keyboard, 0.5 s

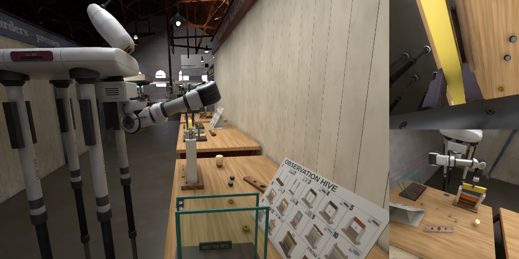R -34 203 1219, 0 100 8, 100 0 4, 23. Base. Camera 560, -1 19 98, 100 3 0

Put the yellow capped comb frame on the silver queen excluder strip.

> f10 s2 x23
